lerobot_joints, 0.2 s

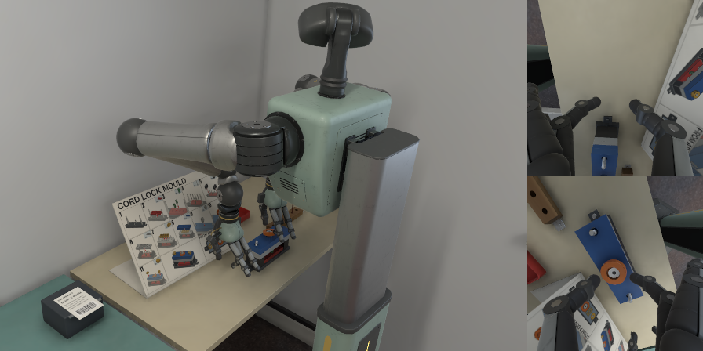R joints 84 28 -118 132 -69 -24 26, 302 -125 127, 0 0 -100, -96 27 0, 43, tips 0 -31 145, 23 101 131, 0 29 147, -23 102 130. L joints 83 18 -122 125 -65 -25 18, 295 87 93, 0 0 -100, 100 9 0, 42, tips 0 30 145, 23 -102 129, 0 -29 147, -23 -100 131. Torso joints 866. Base. Camera -600 1012 1018, 58 -69 -44, -74 -67 8
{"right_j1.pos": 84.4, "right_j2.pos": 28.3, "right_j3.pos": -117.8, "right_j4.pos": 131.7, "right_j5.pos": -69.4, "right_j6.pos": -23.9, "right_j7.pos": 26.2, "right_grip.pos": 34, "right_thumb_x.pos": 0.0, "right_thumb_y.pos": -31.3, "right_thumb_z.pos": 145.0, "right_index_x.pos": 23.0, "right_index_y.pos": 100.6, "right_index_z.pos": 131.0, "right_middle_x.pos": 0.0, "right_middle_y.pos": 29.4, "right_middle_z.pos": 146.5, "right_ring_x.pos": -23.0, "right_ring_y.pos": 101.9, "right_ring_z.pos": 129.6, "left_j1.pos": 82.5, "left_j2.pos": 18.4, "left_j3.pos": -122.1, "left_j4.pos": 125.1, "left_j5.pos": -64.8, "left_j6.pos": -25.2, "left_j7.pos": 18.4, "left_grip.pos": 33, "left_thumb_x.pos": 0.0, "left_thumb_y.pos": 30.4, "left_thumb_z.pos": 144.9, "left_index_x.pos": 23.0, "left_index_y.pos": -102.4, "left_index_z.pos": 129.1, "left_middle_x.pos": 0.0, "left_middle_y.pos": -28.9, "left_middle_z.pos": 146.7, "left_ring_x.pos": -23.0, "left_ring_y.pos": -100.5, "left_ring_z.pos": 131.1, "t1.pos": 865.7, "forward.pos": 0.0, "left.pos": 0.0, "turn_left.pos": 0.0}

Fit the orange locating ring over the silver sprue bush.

{"right_j1.pos": 84.4, "right_j2.pos": 28.2, "right_j3.pos": -117.8, "right_j4.pos": 131.6, "right_j5.pos": -69.5, "right_j6.pos": -23.8, "right_j7.pos": 26.2, "right_grip.pos": 20, "right_thumb_x.pos": 0.0, "right_thumb_y.pos": -24.2, "right_thumb_z.pos": 144.5, "right_index_x.pos": 23.0, "right_index_y.pos": 103.2, "right_index_z.pos": 128.5, "right_middle_x.pos": 0.0, "right_middle_y.pos": 21.8, "right_middle_z.pos": 146.0, "right_ring_x.pos": -23.0, "right_ring_y.pos": 102.2, "right_ring_z.pos": 129.3, "left_j1.pos": 82.5, "left_j2.pos": 18.4, "left_j3.pos": -122.1, "left_j4.pos": 125.1, "left_j5.pos": -64.8, "left_j6.pos": -25.2, "left_j7.pos": 18.4, "left_grip.pos": 33, "left_thumb_x.pos": 0.0, "left_thumb_y.pos": 30.7, "left_thumb_z.pos": 144.8, "left_index_x.pos": 23.0, "left_index_y.pos": -102.0, "left_index_z.pos": 129.5, "left_middle_x.pos": 0.0, "left_middle_y.pos": -29.0, "left_middle_z.pos": 146.6, "left_ring_x.pos": -23.0, "left_ring_y.pos": -103.2, "left_ring_z.pos": 128.4, "t1.pos": 865.7, "forward.pos": -0.1, "left.pos": -0.1, "turn_left.pos": 0.0}
